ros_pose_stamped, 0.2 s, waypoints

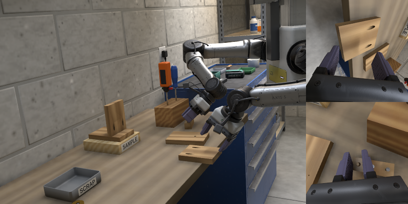R 495 40 52, 76 5 -64, 6 -100 0, 23. L 441 385 69, 47 -32 -82, 61 -55 57, 72. Base. Camera 623 1465 471, 1 -97 -23, -100 1 -10
right_pose: {position: {x: 0.4949, y: 0.0398, z: 0.0517}, orientation: {x: -0.906, y: -0.025, z: -0.422, w: 0.013}}
right_gripper: {position: 0.0226}
left_pose: {position: {x: 0.4408, y: 0.3854, z: 0.0690}, orientation: {x: 0.867, y: 0.398, z: 0.154, w: 0.258}}
left_gripper: {position: 0.0717}
base: {forward: 0.0000, left: 0.0000, turn_left: 0.000}

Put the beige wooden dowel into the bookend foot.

right_pose: {position: {x: 0.4948, y: 0.0397, z: 0.0515}, orientation: {x: -0.906, y: -0.025, z: -0.422, w: 0.013}}
right_gripper: {position: 0.0000}
left_pose: {position: {x: 0.4224, y: 0.3953, z: 0.0650}, orientation: {x: 0.811, y: 0.394, z: 0.217, w: 0.375}}
left_gripper: {position: 0.0452}
